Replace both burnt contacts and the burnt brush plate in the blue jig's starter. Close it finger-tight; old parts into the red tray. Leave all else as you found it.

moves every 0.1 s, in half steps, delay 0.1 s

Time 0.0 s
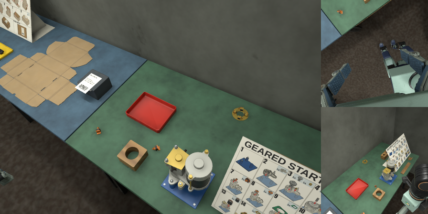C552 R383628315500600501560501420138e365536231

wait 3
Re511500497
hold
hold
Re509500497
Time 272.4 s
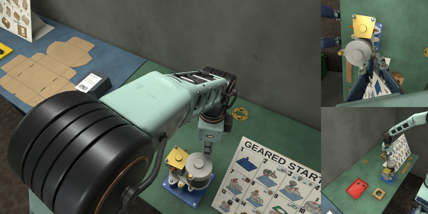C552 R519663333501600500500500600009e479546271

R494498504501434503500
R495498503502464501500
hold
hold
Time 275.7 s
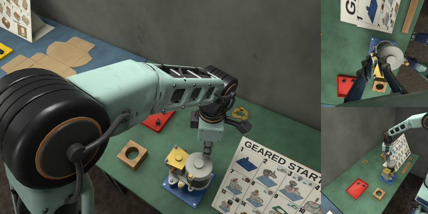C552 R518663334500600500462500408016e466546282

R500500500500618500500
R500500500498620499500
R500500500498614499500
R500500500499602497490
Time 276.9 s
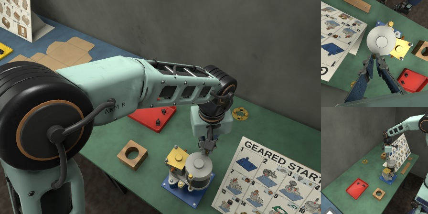C552 R518663334500600500403500474009e463546284

R500500500501382503500
R502500501501380503500
R502500501502382501500
R502500501502382501500
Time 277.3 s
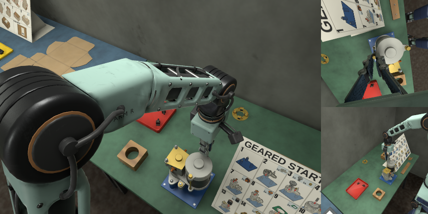C552 R518663333499600500460500409009e467545281

R503500503502382501500
R503500503502380501500
R503500505502380501500
R503500505502380501500
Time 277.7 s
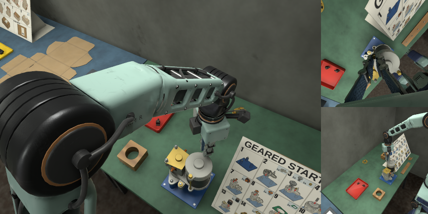C552 R518663333499600500535500406009e469545279

R502500507502380501500
R502500507504380501500
R501500509504382501500
R499500508504380501500
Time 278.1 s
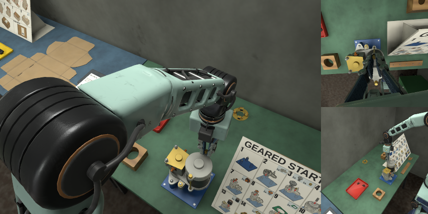C552 R518663333500600499595500469009e472545276

R499500508502382501500
R498500508502380501500
R498500508504380501500
R496500507503380503500
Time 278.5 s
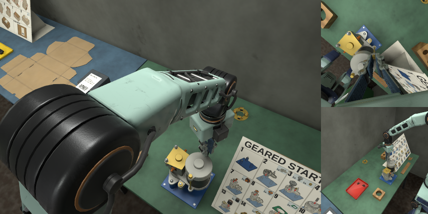C552 R519663333500600499576500564009e476545273

R496498507501382503500
R494498506501382503500
R494498504501388503500
R494498504503396503500
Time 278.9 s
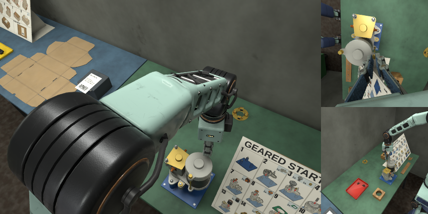C552 R519663333500600499499501600009e480546271

R494498504501432503500
R495498503502474501500
hold
hold
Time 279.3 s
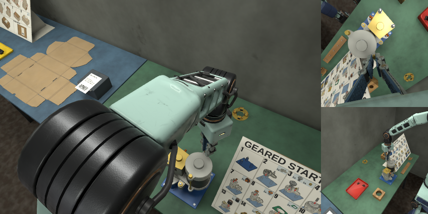C552 R519663333501600500459500591009e481546269

R500500500500500500500
hold
hold
hold
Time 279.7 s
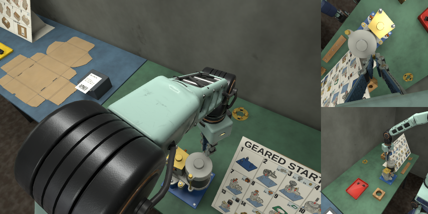C552 R519663333501600500459500591009e481546269

R498500499500500500510
R498500499500500500507
hold
hold
R500500500499510502500
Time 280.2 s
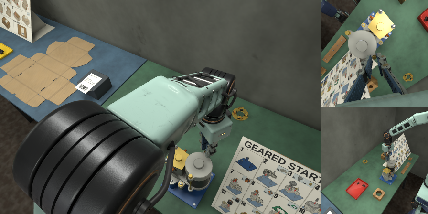C552 R519663333501600500459500591016e481546269

R499500502499548502500
R497500503500584500500
R497498503498606499500
R498498499498614499500
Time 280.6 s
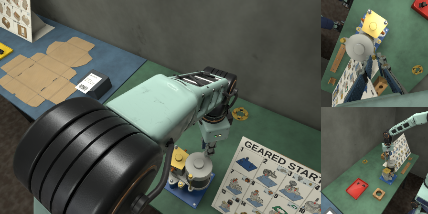C552 R518663334500600500501500600016e479546271

R500500500499620497500
R500502500499620497500
R500500500500620500500
R500500500500618500500
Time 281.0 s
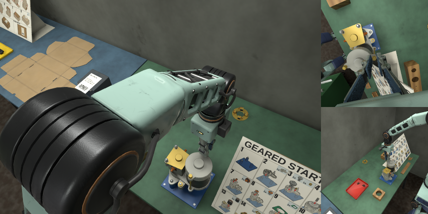C552 R518663334500600500578500562016e475545274

R501500498498620499500
R500500500498618499500
R500500500500618500500
R500500500500620500500
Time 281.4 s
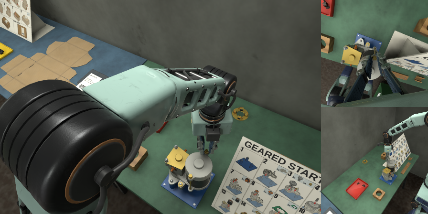C552 R518662334500600500597500477016e472545276

R500500500498618499500
R500500500498618499500
R500500500499618497500
R500500500499618497500
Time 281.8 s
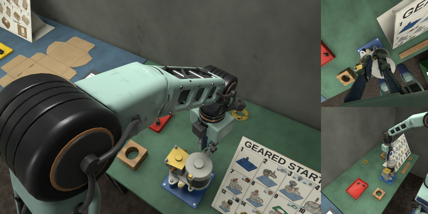C552 R519662334500600500542500409016e469545279

R498500499500618500500
R500500500500620500500
R500500500498620499500
R500500500498618499500
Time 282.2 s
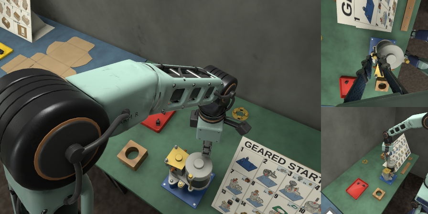C552 R518662334500600500466500406016e467545281

R500502500499618497500
R500500500501616498500
R500500500500610500500
R500500500500594500490
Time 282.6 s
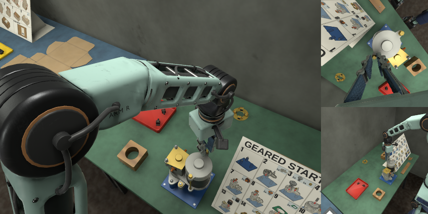C552 R518662334500600500403500477016e462546285

R502500501498554499500
R500500500498518499500
R497500501500502500500
hold
